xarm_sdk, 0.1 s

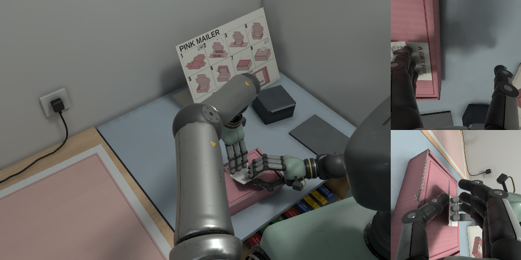R 493 -78 114, 35 90 -24, 39 9 92, 16, tips 0 -20 144, 23 13 146, 0 14 146, -23 14 146. L 631 -47 88, 9 1 -100, 98 18 9, 126, tips 0 76 145, 23 -75 147, 0 -74 146, -23 -74 147. Base. Camera -78 323 1059, 63 -23 -74, -35 -94 0
right.set_servo_cartesian([492.7, -78.4, 114.4, 104.7, -18.6, 154.0])
right.set_gripper_position(108)
right.move_thumb(0.0, -20.1, 144.3)
right.move_index(23.0, 13.2, 146.1)
right.move_middle(0.0, 13.7, 146.4)
right.move_ring(-23.0, 13.7, 146.4)
left.set_servo_cartesian([631.4, -47.2, 88.2, 175.0, 0.1, 100.3])
left.set_gripper_position(850)
left.move_thumb(0.0, 75.8, 145.1)
left.move_index(23.0, -74.6, 147.0)
left.move_middle(0.0, -74.3, 146.4)
left.move_ring(-23.0, -74.2, 146.6)
base.move(0.0, 0.0, 0.0)

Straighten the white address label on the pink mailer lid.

right.set_servo_cartesian([489.3, -79.3, 113.6, 104.7, -18.6, 154.0])
right.set_gripper_position(114)
right.move_thumb(0.0, -21.2, 144.3)
right.move_index(23.0, 13.1, 146.1)
right.move_middle(0.0, 13.8, 146.6)
right.move_ring(-23.0, 14.0, 146.4)
left.set_servo_cartesian([631.3, -47.5, 71.3, 171.9, 0.1, 100.2])
left.set_gripper_position(793)
left.move_thumb(0.0, 76.1, 145.2)
left.move_index(23.0, -68.6, 148.9)
left.move_middle(0.0, -69.6, 148.3)
left.move_ring(-23.0, -71.9, 147.9)
